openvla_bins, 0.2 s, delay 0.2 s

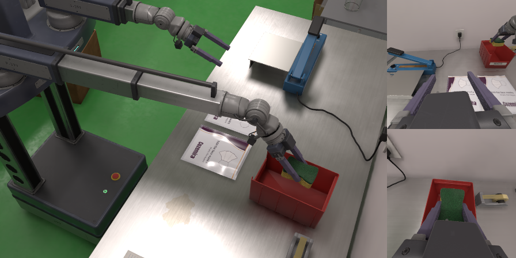R 321 126 1269, 59 72 36, -49 68 -55, 49. L 103 -262 1488, 85 51 13, -35 73 -59, 80. Camera 1228, -1 -63 -78

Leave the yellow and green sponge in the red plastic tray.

128 133 134 128 128 128 150 128 133 134 128 128 128 255
